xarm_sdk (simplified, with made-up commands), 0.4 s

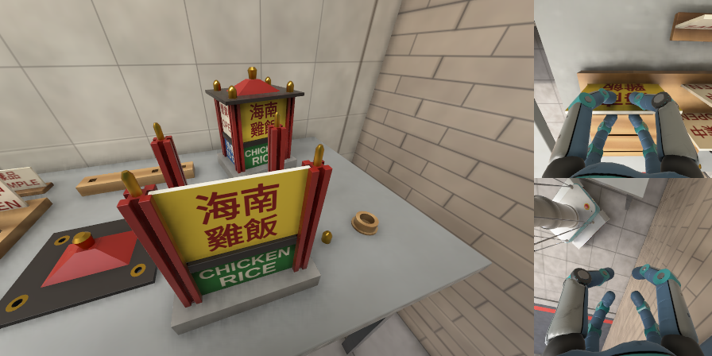R 272 -399 323, 0 0 -100, 8 -100 0, 37, tips 0 -25 123, 25 0 124, 0 25 123, -25 0 123. L 185 809 99, 0 -1 -100, 98 -20 0, 28, tips 0 20 123, 21 0 123, 0 -21 123, -21 0 123. Base. Head 15 35. Camera 161 23 307, 79 21 -57, 26 -97 0
right.set_servo_cartesian([272.1, -399.4, 323.3, -179.9, -0.1, 4.8])
right.set_gripper_position(247)
right.move_thumb(0.0, -25.0, 123.4)
right.move_index(25.4, 0.0, 123.5)
right.move_middle(0.0, 25.0, 123.4)
right.move_ring(-24.9, 0.0, 123.1)
left.set_servo_cartesian([185.0, 808.7, 99.4, 179.8, 0.4, 78.4])
left.set_gripper_position(188)
left.move_thumb(0.0, 20.5, 123.1)
left.move_index(20.9, 0.0, 123.0)
left.move_middle(0.0, -20.9, 123.2)
left.move_ring(-20.6, 0.0, 123.0)
base.move(0.0, 0.0, 0.0)
head.move(15.0, 35.0)

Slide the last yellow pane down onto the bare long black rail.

right.set_servo_cartesian([272.4, -399.3, 323.2, -179.9, -0.1, 4.8])
right.set_gripper_position(248)
right.move_thumb(0.0, -25.5, 123.3)
right.move_index(26.0, 0.0, 123.5)
right.move_middle(0.0, 24.7, 123.3)
right.move_ring(-24.6, 0.0, 123.1)
left.set_servo_cartesian([185.3, 808.8, 99.6, 179.8, 0.4, 78.4])
left.set_gripper_position(86)
left.move_thumb(0.0, 11.9, 123.1)
left.move_index(13.0, 0.0, 123.1)
left.move_middle(0.0, -12.9, 123.4)
left.move_ring(-12.6, 0.0, 123.1)
base.move(-0.2, 0.0, 0.0)
head.move(14.9, 35.0)
